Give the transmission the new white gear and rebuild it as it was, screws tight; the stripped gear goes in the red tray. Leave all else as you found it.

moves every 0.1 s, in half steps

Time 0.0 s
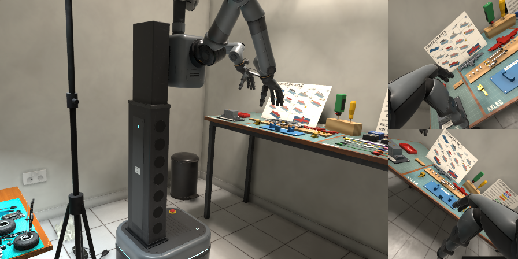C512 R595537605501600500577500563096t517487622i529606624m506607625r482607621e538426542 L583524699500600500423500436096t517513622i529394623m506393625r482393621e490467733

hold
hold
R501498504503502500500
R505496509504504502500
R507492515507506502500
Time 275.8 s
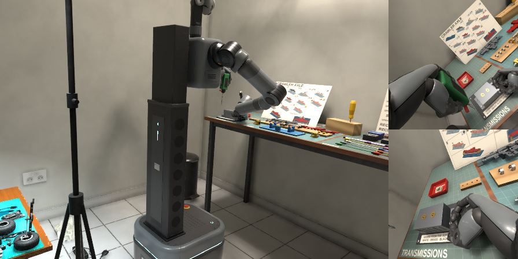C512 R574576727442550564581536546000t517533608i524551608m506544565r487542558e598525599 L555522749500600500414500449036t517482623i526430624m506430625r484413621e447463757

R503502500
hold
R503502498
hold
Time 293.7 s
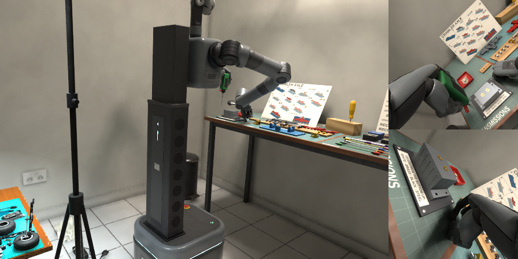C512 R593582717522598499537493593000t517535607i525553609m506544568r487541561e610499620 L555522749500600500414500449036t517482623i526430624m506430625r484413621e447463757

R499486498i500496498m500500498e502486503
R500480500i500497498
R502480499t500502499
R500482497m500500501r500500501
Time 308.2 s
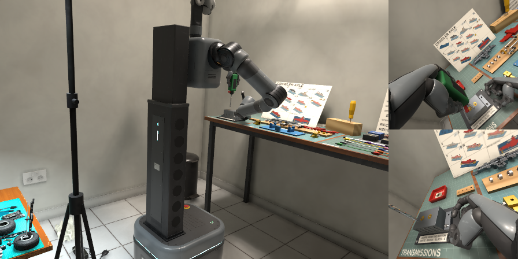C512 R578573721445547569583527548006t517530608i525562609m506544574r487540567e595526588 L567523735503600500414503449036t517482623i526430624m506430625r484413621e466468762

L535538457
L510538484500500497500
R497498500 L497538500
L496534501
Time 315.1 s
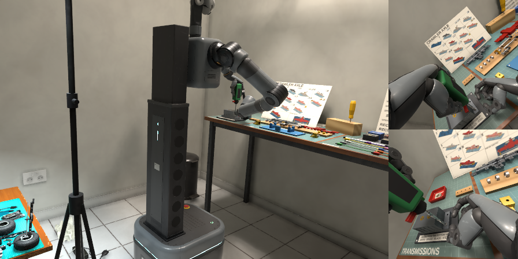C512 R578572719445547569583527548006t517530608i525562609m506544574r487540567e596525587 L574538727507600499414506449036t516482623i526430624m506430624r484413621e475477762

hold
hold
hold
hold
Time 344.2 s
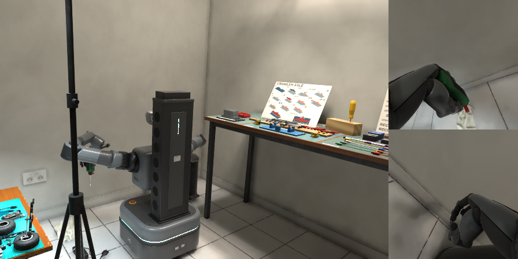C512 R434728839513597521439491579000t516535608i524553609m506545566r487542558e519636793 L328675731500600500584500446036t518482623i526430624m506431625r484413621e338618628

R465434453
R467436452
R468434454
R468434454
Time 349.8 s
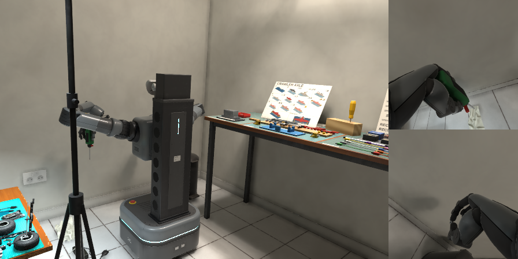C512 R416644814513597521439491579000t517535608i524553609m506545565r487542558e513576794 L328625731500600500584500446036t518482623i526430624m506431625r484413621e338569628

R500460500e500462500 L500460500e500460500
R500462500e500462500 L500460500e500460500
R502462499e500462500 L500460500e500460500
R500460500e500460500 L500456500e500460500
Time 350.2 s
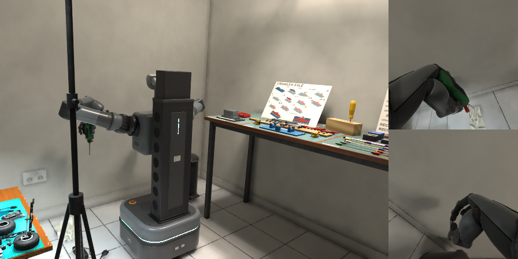C512 R416635814513597521439491579000t517535608i524553609m506545565r487542558e513568794 L328616731500600500584500446036t518482623i526430624m506431625r484413621e338560628

R500460500e500460500 L502458499e500460500
R500458500e500458500 L503454500e500460500
R502460499e500460500 L500458500e500460500
R502458499e502460499 L500456500e500460500
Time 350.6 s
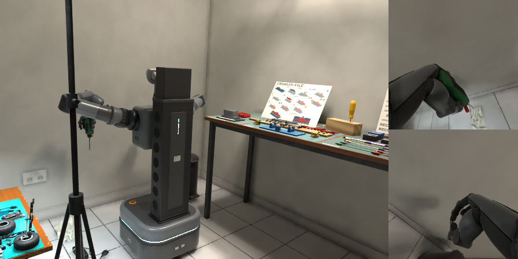C512 R416626814513597521439491579000t517535608i524553609m506545565r487542558e513559794 L328607731500600500584500446036t518482623i526430624m506431625r484413621e338552628

R500460500e500462500 L500458500e500460500
R500460500e500460500 L500458500e500460500
R500462500e500460500 L500460500e500460500
R500462500e500462500 L500460500e500462500
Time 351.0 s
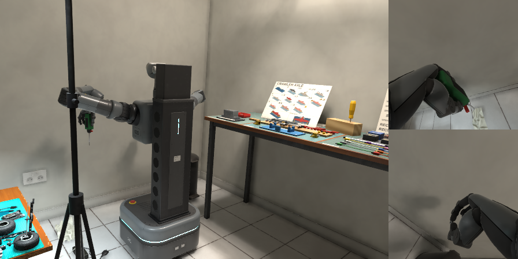C512 R416617814513597521439491579000t517535608i524553609m506545565r487542558e513550794 L328598731500600500584500446036t518482623i526430624m506431625r484413621e338543628

R500462500e500464500 L502460499e500462500
R500462500e500462500 L502460499e500462500
R500464500e500462500 L500462500e500462500
R502470499e500466500 L500468500e498464501
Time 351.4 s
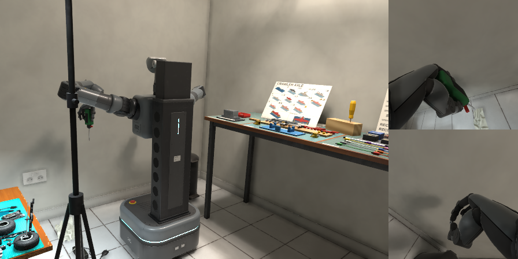C512 R416610814513597521439491579000t517535608i524553609m506545565r487542558e513543794 L328590731500600500584500446036t518482623i526430624m506431625r484413621e338535628

R502476499e498470501 L500474500e498468501
R500486500e498480501 L503484500e498478501
R500494500 L503492500
hold
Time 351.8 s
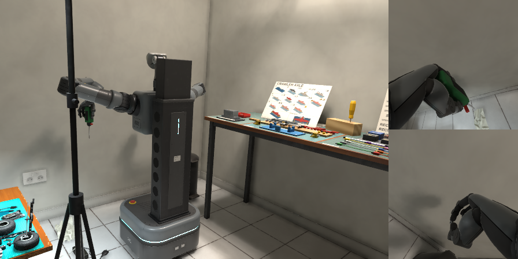C512 R416606814513597521439491579000t517535608i524553609m506545565r487542558e513538795 L328587731500600500584500446036t518482623i526430624m506431625r484413621e338531629

hold
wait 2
L500496500
R501496502 L500492500
R501488502e502490499 L500486500e500490500
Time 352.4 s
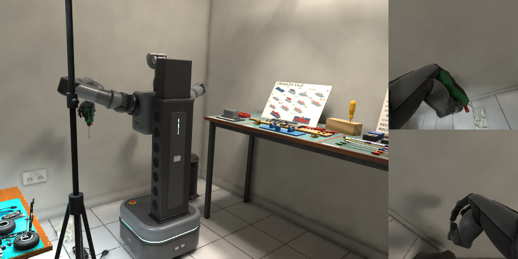C512 R416606814513597521439491579000t517535608i524553609m506545565r487542558e513538794 L328587731500600500584500446036t518482623i526430624m506431625r484413621e338531628

R500480500e500480500 L500478500e500480500
R502472499e500472500 L502470499e500470500
R502464499e500466500 L502462499e500464500
R500456500e500458500 L502456499e500460500
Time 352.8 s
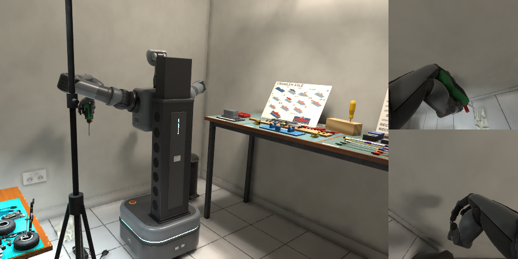C512 R416600814513597521439491579000t517535608i524553609m506545565r487542558e513533794 L328581731500600500584500446036t518482623i526430624m506431625r484413621e338525628

R500452500e502456499 L500450500e500458500
R500450500e502456499 L500448500e502458499
R502454499e502458499 L500452500e502460499
R502462499e500462500 L502460499e500462500
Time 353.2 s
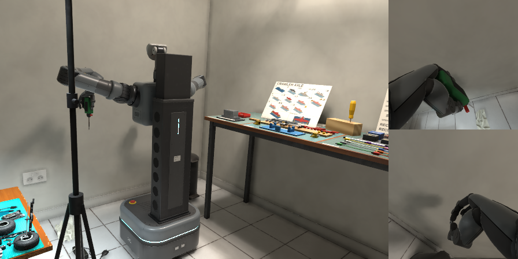C512 R416591814513597521439491579000t517535608i524553609m506545565r487542558e513523794 L328572731500600500584500446036t518482623i526430624m506431625r484413621e338516628

R500464500e500462500 L500460500e500462500
R500462500e500464500 L500460500e500462500
R500462500e500464500 L500460500e500462500
R502464499e500462500 L502462499e500462500
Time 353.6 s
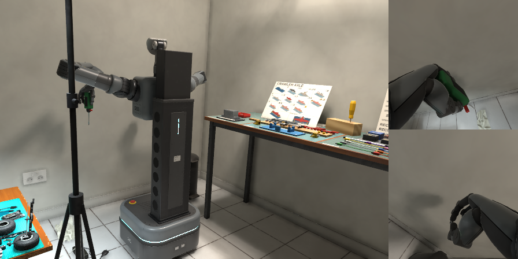C512 R416583814513597521439491579000t517535608i524553609m506545565r487542558e513515794 L328564731500600500584500446036t518482623i526430624m506431625r484413621e338508628

R500464500e500462500 L502462499e500462500
R500458500e500460500 L500458500e500462500
R500458500e500460500 L500456500e500460500
R502458499e500460500 L502456499e500460500
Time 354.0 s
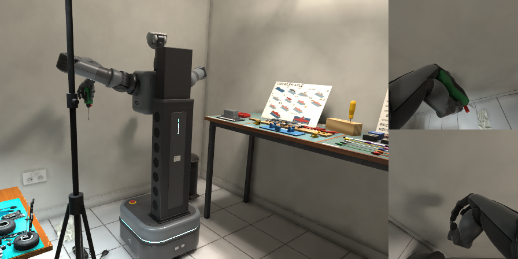C512 R416574814513597521439491579000t517535608i524553609m506545565r487542558e513507794 L328555731500600500584500446036t518482623i526430624m506431625r484413621e338500628

R502460499e500460500 L502458499e500458500
R500458500e500458500 L500456500e500458500
R500458500e500460500 L500456500e500458500
R500460500e500460500 L500458500e500458500
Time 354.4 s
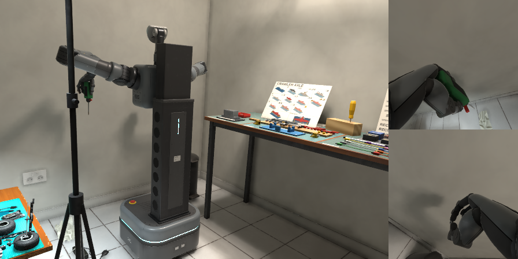C512 R416565814513597521439491579000t517535608i524553609m506545565r487542558e513498794 L328546731500600500584500446036t518482623i526430624m506431625r484413621e338491628

R502462499e500460500 L502460499e500460500
R502458499e500458500 L502456499e500460500
R502456499e500456500 L500454500e500456500
R500456500e500456500 L500454500e500456500
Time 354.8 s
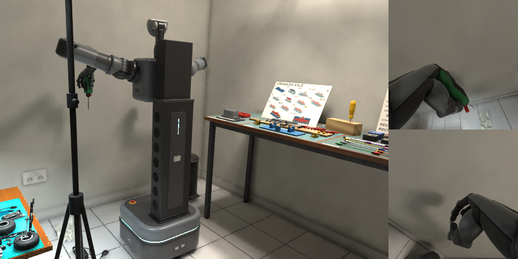C512 R416557814513597521439491579000t517535608i524553609m506545565r487542558e513489794 L328538730500600500584500446036t518482623i526430624m506431625r484413621e338482628

R500458500e500458500 L501454502e500458500
R500458500e500460500 L502456499e500460500
R502458499e502460499 L502456499e500458500
R502458499e500458500 L502456499e500458500
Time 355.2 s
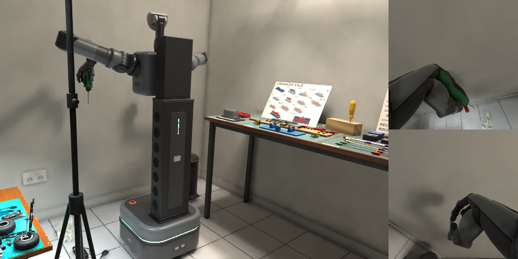C512 R416547814513597521439491579000t517535608i524553609m506545565r487542558e513480794 L328528731500600500584500446036t518482623i526430624m506431625r484413621e338473628

R500460500e500458500 L500456500e500458500
R500460500e500460500 L500458500e500460500
R500460500e500462500 L500458500e500460500
R500460500e500460500 L500460500e500460500
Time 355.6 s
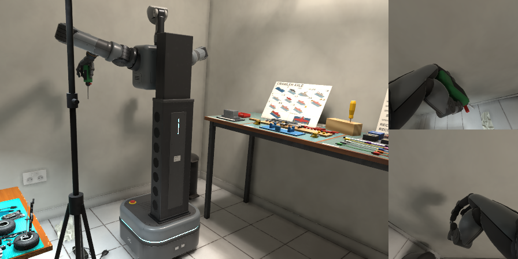C512 R416538814513597521439491579000t517535608i524553609m506545565r487542558e513472794 L328519731500600500584500446036t518482623i526430624m506431625r484413621e338464628

R502466499e500462500 L502464499e498462501
R502474499e498466501 L502470499e498464501
R500482500e498478501 L502480499e498474501
R501492502e500490500 Le500490503
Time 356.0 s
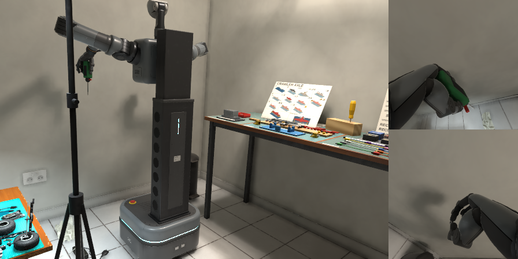C512 R416533814513597521439491579000t517535608i524553609m506545565r487542558e513465795 L328513730500600500584500446036t518482623i526430624m506431625r484413621e338457628

hold
hold
hold
hold
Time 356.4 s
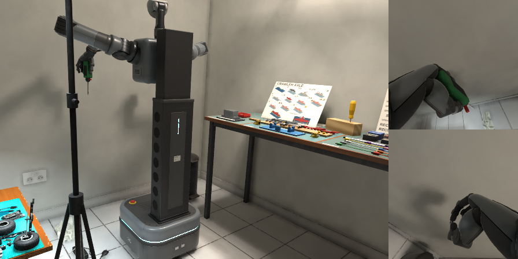C512 R416533814513597521439491579000t517535608i524553609m506545565r487542558e513465795 L328514731500600500584500446036t518482623i526430624m506431625r484413621e338457628

B498500500
B490500500
B477500500
B464500500
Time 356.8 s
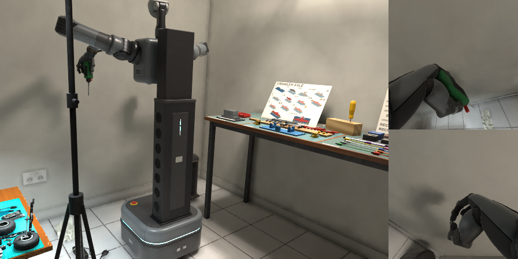C512 R419533810514597520439492579000t517535608i524553609m506545565r487542558e516464791 L331514727500600499584500446036t518482623i526430624m506431625r484413621e341457625

B452500501
B443500501
R503496495 L505494496 B438500501
B438500501
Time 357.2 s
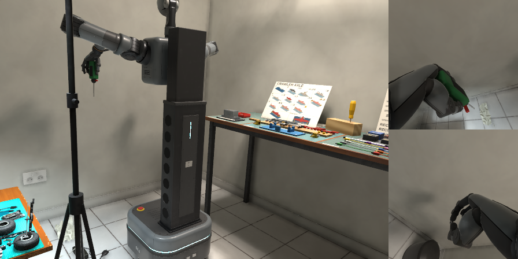C512 R434532789513597521439491579000t517535608i524553609m506545565r487542558e530464773 L346513706500600500584500446036t518482623i526430624m506431625r484413621e355457606

B441500500
B448500500
B457500500
B469500500
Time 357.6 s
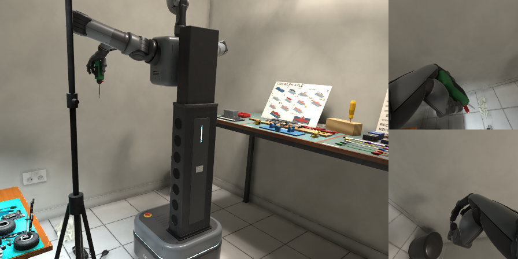C512 R448532772513597521439491579000t517535608i524553609m506545565r487542558e543464755 L360513688499600500584501446036t518482623i526430624m506431625r484413621e368457588

B483500500
B495500499
B501500494
B501500486
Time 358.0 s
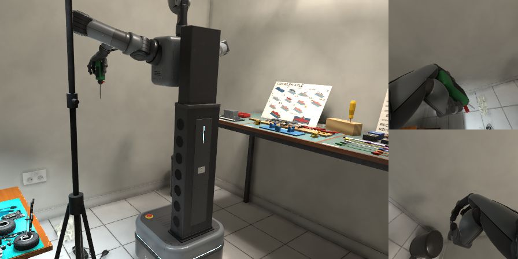C512 R449532771513597521439491579000t517535608i524553609m506545565r487542558e546464751 L361513688500600500584500446036t518482623i526430624m506431625r484413621e371457585

B500500478
R506496498 L506494498 B500500470
Rt501505498i500497499 B500500464
B500500458
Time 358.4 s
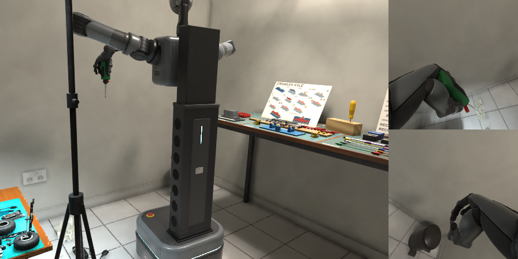C512 R463532774515597520447491584000t517535608i524553610m506545565r487542558e556464746 L367513700500600500578500438036t518482623i526430624m506431625r484413621e367457595

B500500452
R503500500 L501498502 B500500447
B500500441
B500500436
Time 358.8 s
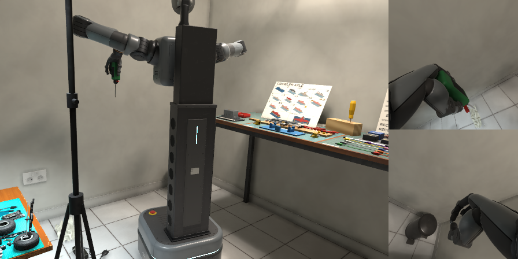C512 R486532776518597517462491592000t517535608i524553610m506545565r487542558e572464734 L379513719500600500567500426036t518482623i526430624m506431625r484413621e362457615

B500500431
L501498502 B500500427
B500500423
B500500419
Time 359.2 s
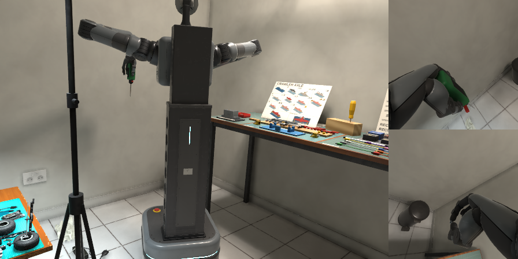C512 R517532774521597512483491598000t517535608i524553610m506545565r487542558e592464714 L400514741500600500550500413036t518482623i526430624m506431625r484413621e361457642

B500500417
B500500415
L502496499 B500500414
R502500499 B500500413
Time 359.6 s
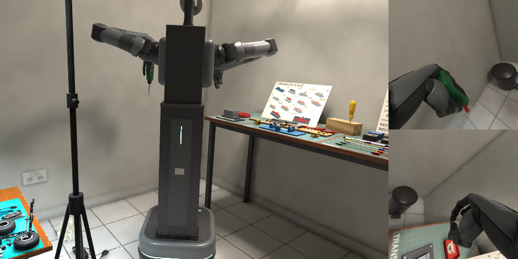C512 R550532762524597507508491599000t517535608i524553610m506545565r487542558e608464686 L429513760500600500526500404036t518482623i526430624m506431625r484413621e367457674

B500500414
B500500414
B500500415
B500500416
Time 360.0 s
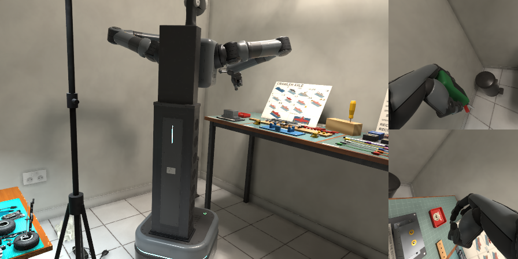C512 R581533743524597500532491594000t517535608i524553610m506545565r487542558e617464654 L463513771500600500501500400036t518482623i526430624m506431625r484413621e381457703

B500500419
R499498498 B500500422
B500500426
B500500431
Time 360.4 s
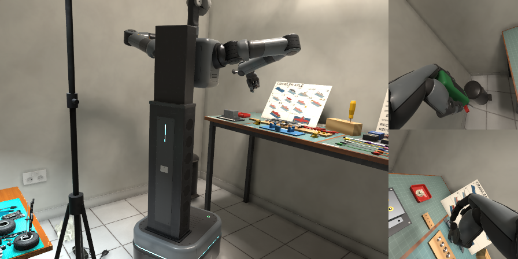C512 R603532719524597495553491585000t517535608i524553610m506545565r487542558e618464624 L494513773500600500479500402036t518482623i526430624m506431625r484413621e399457726

B500500435
B500500440
L497498500 B500500445
B500500451
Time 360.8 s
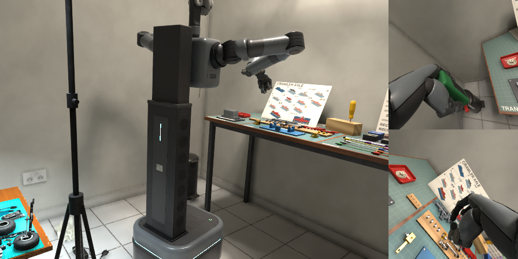C512 R616532698523597491567491574000t517535608i524553610m506545565r487542558e614464601 L518513770500600500462500408036t518482623i526430624m506431625r484413621e417457741

R498500501 B500500458
B500500464
R498498501 B500500471
L497498500 B500500478
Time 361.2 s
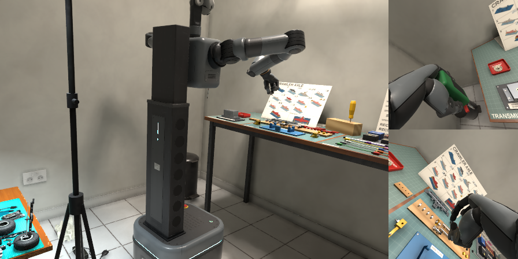C512 R621532686522597489573491567000t517535608i524553610m506545565r487542558e610464587 L531513767500600500453500412036t518482623i526430624m506431625r484413621e430457748

B500500485
R498500501t501504498i500496497 L497496500 B500500492
L497496500
hold
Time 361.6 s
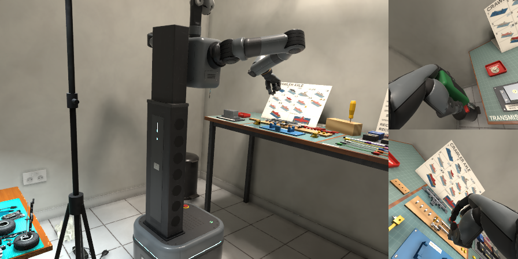C512 R622532682521597488575491565000t516535608i524553609m506545565r487542558e608464584 L534513765500600500451500413036t518482623i526430624m506431625r484413621e433457749

hold
hold
hold
R489494506503498507500 L511502491500508500500
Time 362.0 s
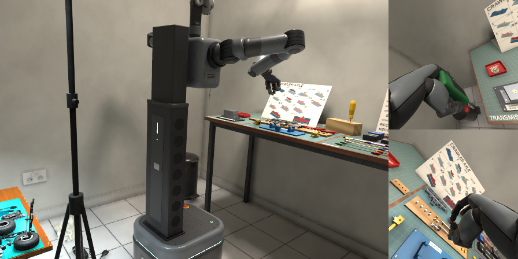C512 R622532682521597488575492565000t516535608i524553609m506545565r487542558e609465584 L534513765500600500450500413036t518482623i526430624m506431625r484413621e433457749

R478488515507496515500 L523508481500516500500
R469484525509496524500 L534512473500526500500
R461480531511496530500 L543516468500532500500
R458478534512494531500 L548518464500534500500
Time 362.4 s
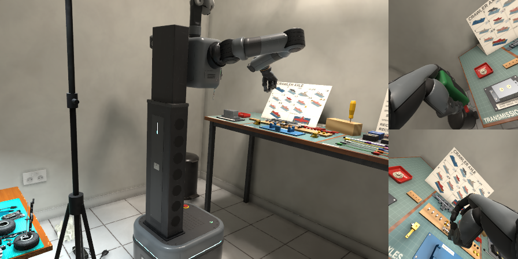C512 R614529688503600496574500567000t516535608i524553609m506545565r487542558e608463584 L542517759500600500434500425036t518482623i526430624m506431625r484413621e437460753

R458478534515494532500 L547518463499534498500
R457480532515494532500 L547516463499534498500
R457480532513494533500 L547516463499534498500
R457480532513494533500 L539514469500528500500
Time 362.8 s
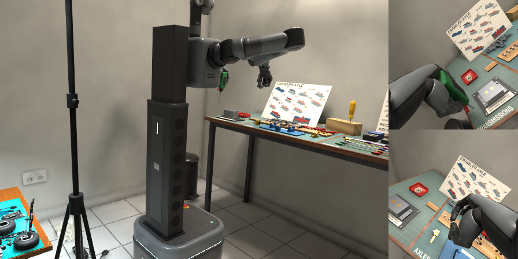C512 R604524696480598506570510571000t516535608i524553609m506545565r487542558e608462585 L552521751500600500417500444036t518482623i526430624m506431625r484413621e444465757

R458480534513494533500e501490507 L529510479500520500500
R456480535513492533500 L514504489500512497500
R456478535514492530500 L503500495
R455480533514494530500 L497498500500500500500
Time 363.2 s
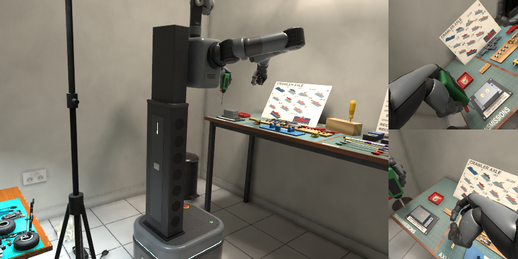C512 R594520704457589514562517576000t516535608i524553609m506545565r487542558e609461587 L555522749501600500413501450036t518482623i526430624m506431625r484413621e447467759

R455482533513494533500 L499496498
R456484535513494533500
R458484534513494533500
R458482534513494533500
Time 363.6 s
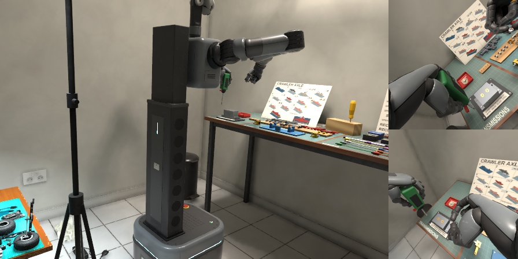C512 R584516712437575520554524581000t516535608i524553609m506545565r487542558e611463591 L555522749500600500414500450036t518482623i526430624m506431625r484413621e447467759

R455482533515494532500
R455482533514494530500
R457482532512494531500
R464486529511496527500
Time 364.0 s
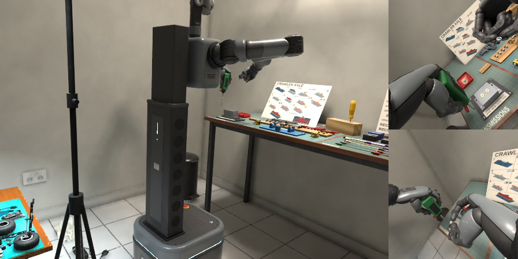C512 R576512719422558523545526585000t516535608i524553609m506545565r487542558e612468597 L555522749500600500414500450036t518482623i526430624m506431625r484413621e447467759

R473490521508498519500
R485494510506498511500e502504512
R494498502e500496503
Re500498500
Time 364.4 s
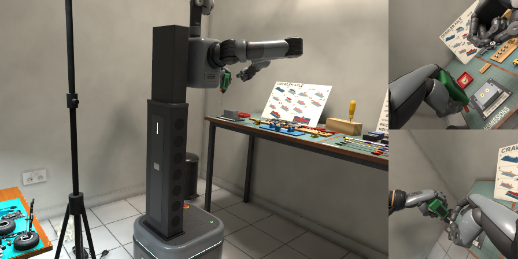C512 R572510722417550525542526587000t516535608i524553609m506545565r487542558e613470599 L555522749500600500414500450036t518482623i526430624m506431625r484413621e447467759

hold
hold
hold
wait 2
L502496499
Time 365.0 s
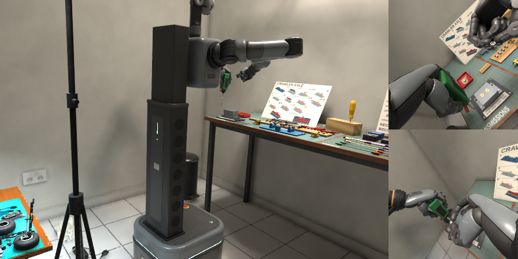C512 R572510722417550525542526587000t516535608i524553609m506545565r487542558e613470599 L555522749500600500414500450036t518482623i526430624m506431625r484413621e447467759

hold
hold
hold
R503514500498506501500
R505532503496512501500
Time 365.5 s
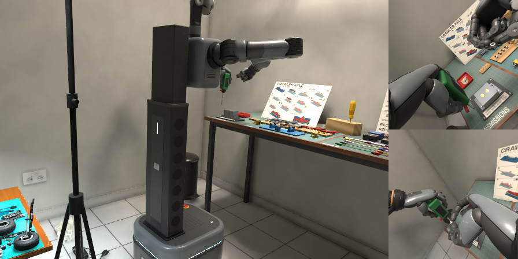C512 R572511722417550525542526587000t516535608i524553609m506545565r487542558e613470599 L555522749500600500414500450036t518482623i526430624m506431625r484413621e447467759

R509552505496518501500
R512564508496520501500
R512568508495522504500
R512568508495524504500
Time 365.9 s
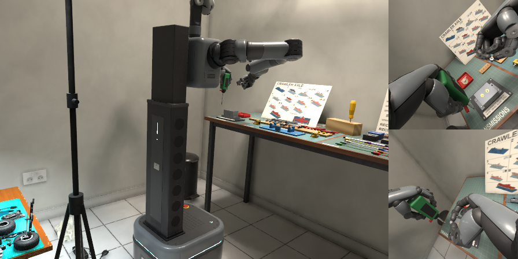C512 R574522724420550534552530580000t516535608i524553609m506545565r487542558e613473600 L555522749500600500414500450036t518482623i526430624m506431625r484413621e447467759

R511568507494524502500
R512568508496524501500
R513566510497524502500
R513568510497524502500
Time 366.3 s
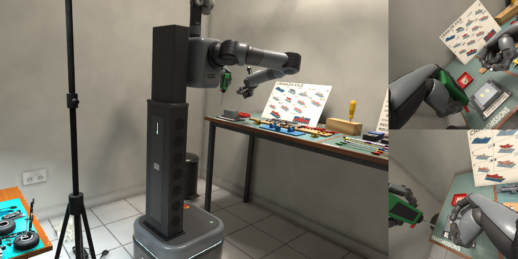C512 R577539726427550546566535567000t516535608i524553609m506545565r487542558e613490600 L555522749500600500414500450036t518482623i526430624m506431625r484413621e447467759

R513568510494524502500
R512568508494524502500
R512566508496524501500e478568505
R510566510496524501500
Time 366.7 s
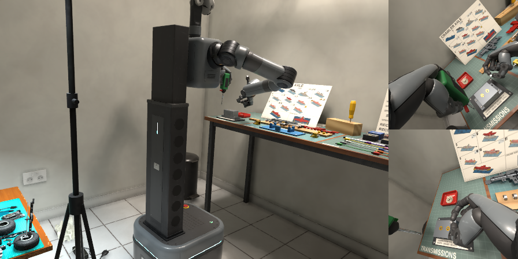C512 R580554729435551556576539553000t516535608i524553609m506545565r487542558e608506601 L555522749500600500414500450036t518482623i526430624m506431625r484413621e447467759

R507560509497518502500
R505552506498512501500
R501542504498508501500
R498534504
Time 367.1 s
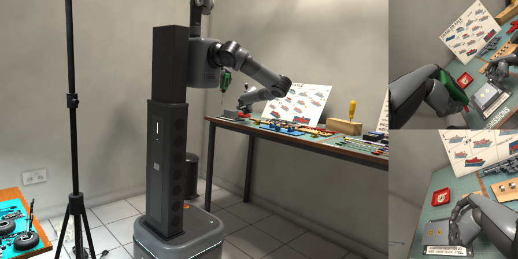C512 R582566731440552561580541544000t516535608i524553609m506545565r487542558e604516602 L555522749500600500414500450036t518482623i526430624m506431625r484413621e447467759

R500528503
R497526502
R497524502
R497522502
